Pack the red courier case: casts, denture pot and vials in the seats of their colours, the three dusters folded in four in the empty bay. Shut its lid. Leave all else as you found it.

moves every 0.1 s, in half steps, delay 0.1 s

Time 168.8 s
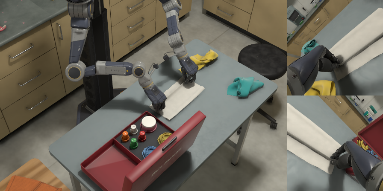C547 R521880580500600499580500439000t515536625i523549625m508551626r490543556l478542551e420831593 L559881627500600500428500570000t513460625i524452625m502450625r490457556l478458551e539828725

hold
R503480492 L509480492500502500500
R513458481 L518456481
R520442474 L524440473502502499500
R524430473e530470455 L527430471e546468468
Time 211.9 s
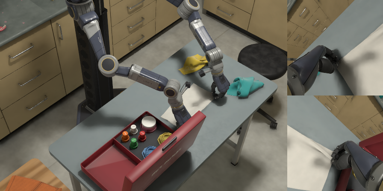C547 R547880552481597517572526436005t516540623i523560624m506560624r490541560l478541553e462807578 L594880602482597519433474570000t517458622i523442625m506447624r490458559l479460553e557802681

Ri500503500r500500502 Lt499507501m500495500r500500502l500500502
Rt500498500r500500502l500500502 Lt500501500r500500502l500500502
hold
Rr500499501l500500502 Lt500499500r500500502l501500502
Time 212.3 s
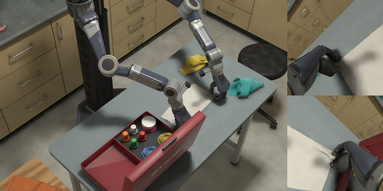C547 R547880552481597517572526436024t515527624i524566625m506566625r490541565l478540557e462807578 L594880602482597519433474570020t515471624i523436625m506435625r490459564l478461558e557802681

Rr500499501
Lr500501501
Rl500499501 Lr500501501l500500501
hold
hold
Rl501500500
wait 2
R505498496497500497500 L503496497496500498500
R509496492493500492500 L509494492492500494500
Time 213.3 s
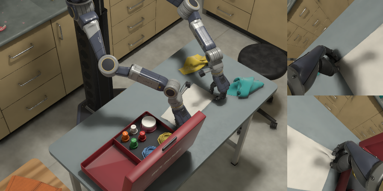C547 R547880552481597517573526436024t515527624i524566625m506566625r490540566l479539559e462807578 L594880602483597519433474570020t515471624i523436625m506435625r490460566l479461560e557802681

R512494489492498491500 L512494492492500491500
R511492491492498491500e500494497 L512492492492500491500
R505478496491496489500e487496488 L508480501491500492500
R497462500491492489500 L505468512489500491500
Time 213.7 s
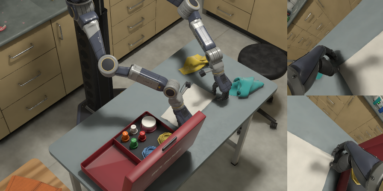C547 R550878549487599511575517436024t515527624i524566625m506566625r490540566l479539559e462807578 L597879599488598513432483571020t515471624i523436625m506435625r490460566l479461560e557802682

R493452504491490489500 L507456520489500491500
R491446508492488491500t500497500i500503500m500503500 L510450526491500492500t500503500i500497500m500497500e522490550
R483450517495480491500 L513448542493500492500e523486560
R473454524496472493500t500496500i500504500m500504500 L516448558495500494500t500504500i500496500m500496500e520490571
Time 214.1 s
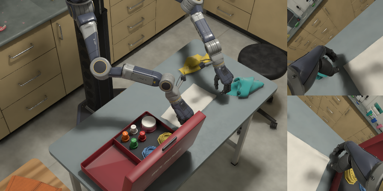C547 R549868550494600504581507442027t515526624i524568625m506568625r490540566l479539559e454808574 L599869604495600505431493572023t515472624i523434625m506434625r490460566l479461560e562801693

R462460533498470494500t500497500i500503500m500503500 L517446571495500497500t500505500i500495500m500496500
R456462538499470496500t500496500i500504500m500503500 L516448579497500497500
R459468536499470496500t500496500i500504500m500504500 L514456570497500497500t500506500i500495500m500495500
R468476528499472496500m500503500e459498493 L511466555497500497500t500504500
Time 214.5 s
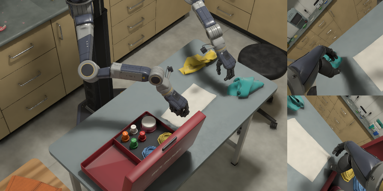C547 R542859557499600501592502462036t515521624i524572625m506572625r490540566l479539559e441810572 L604858619499600502431498572033t515477624i523429625m506429625r490460566l479461560e565800711

R482488516500482497500 L505482530
L501494510500500500500
hold
R499498498500500500500
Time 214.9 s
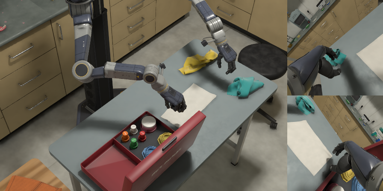C547 R539857560500600500596500472040t515519624i524575625m506575625r490540566l479539559e435810571 L605855624500600501431499572039t515480624i523426625m506426625r490460566l479461560e565800719

hold
hold
R502500511500486500500 L500494518
R506502522500474500500t500499500i500501500m500501500 L506492537499502498500e498496531
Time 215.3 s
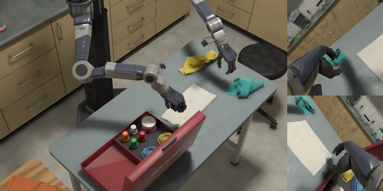C547 R539857560500600500596500473040t515519624i524575625m506575625r490540566l479539559e435810571 L605854625500600501431499572039t515480624i523426625m506426625r490460566l479461560e565800719

R509502529500468500500 L509490553e496494544
R512502538500468500500t500498500m500501500 L513486566500504500500
R516504545500468500500 L514484576
R515506548500468500500i500501500m500501500 L516482585
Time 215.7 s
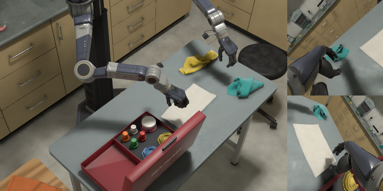C547 R541858567500600500600500497043t514518624i524575625m506576625r490540566l479539559e437809570 L608852637500600500432500574039t515480624i523426625m506426625r490460566l479461560e563799729

R516506552500468500500 L518480590500502500500e479490567
R516506555500470500500t501499500i500501500m500501500 L519480598500504500500e476486566
R518508556502470499500 L519480600
R519508558502468499500t500499500i500501500m500501500 L520478602501502502500
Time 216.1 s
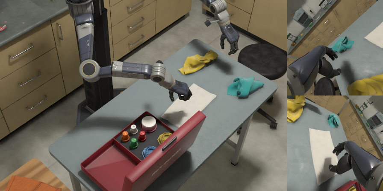C547 R545860578500600500598500521045t515517624i524576625m507577626r490540566l479539559e442809571 L612848658501600500434500575039t515480624i523426625m506426625r490460566l479461560e558798745

R519508558500468500500t500499500e538494507 L521478599501504502500
R519506555500468500500t500499500i500502500m500501500 L519480598
R516506552500468500500t500499500i500501500 L518480593500502500500e470488542
R515506551502468499500t500498500i500501500m500501500 L516480587500502500500e474488534
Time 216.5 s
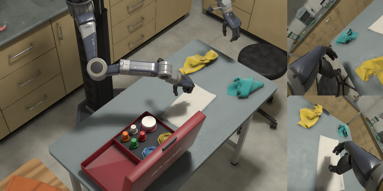C547 R550862591500600500589500545047t515516624i524578625m507578626r490540566l479539559e450808573 L617844679500600500435500576039t515480624i523426625m506426625r490460566l479461560e550796757

R513504545502468499500 L513482579500502500500e477492525
R512504538500470500500i500501500m500501500 L511486567500502500500e483492520
R509502529500470500500 L509488553500502500500
R506502522502470499500 L506490540500504500500
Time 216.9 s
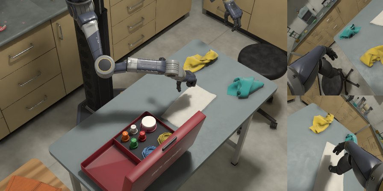C547 R554863600500600500576500565049t515515624i524579625m507579626r490540566l479539559e458807576 L620841696500600500437500577039t515480624i523426625m506426625r490460566l479461560e544794764

R501500513502482499500 L503492521
hold
hold
hold
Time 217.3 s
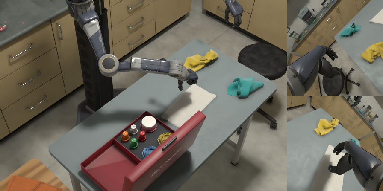C547 R554863602500600501568500573049t515515624i524579625m507579626r490540566l479539559e462806578 L621840700500600500438500578039t515480624i523426625m506426625r490460566l479461560e542794765

hold
hold
R497500500
hold
R496500498
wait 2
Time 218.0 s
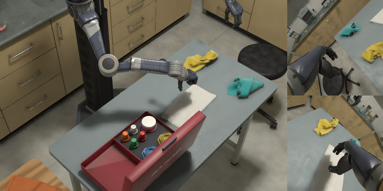C547 R554863602500600501569500573049t515515624i524579625m507579626r490540566l479539559e462807578 L621840700500600500438500578039t515480624i523426625m506426625r490460566l479461560e542794765

hold
L497500500 B503497500
B511487500
B520474500
R498502489500500500500 L497496487 B527466500
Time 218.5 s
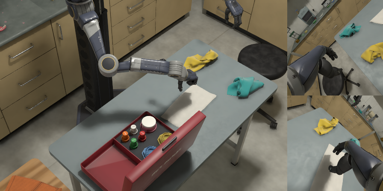C547 R554863600500600500569500573049t515515624i524579625m507579626r490540566l479539559e462807575 L621840698500600499438501578039t515480624i523426625m506426625r490460566l479461560e542794762

L494494484503500500500 B528465499
B523472499
B513484500
hold
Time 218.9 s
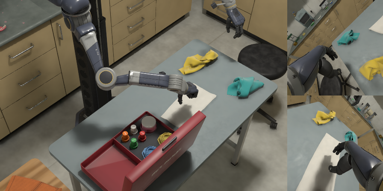C547 R553864578500600501569499572049t515515624i524579625m507579626r490540566l479539559e461806557 L620840676500600501438499578039t515480624i523426625m506426625r490460566l479461560e542794744

hold
hold
hold
R498504489
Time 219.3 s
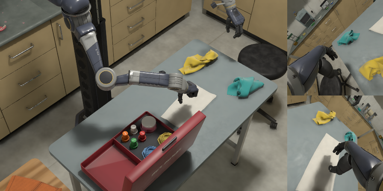C547 R553863581500600499569500573049t515515624i524579625m507579626r490540566l479539559e461806555 L620840679500600500438500578039t515480624i523426625m506426625r490460566l479461560e541794743

hold
L497498500
hold
hold
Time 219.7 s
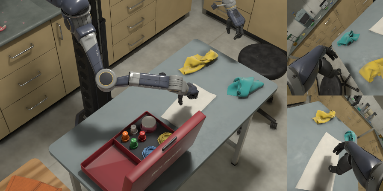C547 R553864579500600500569500573049t515515624i524579625m507579626r490540566l479539559e461806555 L620840676500600501438499578039t515480624i523426625m506426625r490460566l479461560e542794743

hold
R511520512500496500500t500499500i500501500m500501500
R522540526500490500500
R526550536500488500500t500499500i500501500m500501500
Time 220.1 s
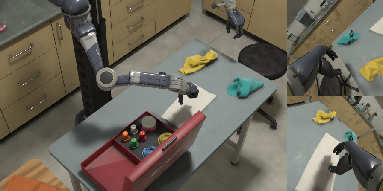C547 R554865581500600500568500573050t515514624i524579625m507579626r490540566l479539559e463807556 L620840677500600500438500578039t515480624i523426625m506426625r490460566l479461560e542794743

R525550534499490498500
R513542521
R502530506
R496524498502500499500
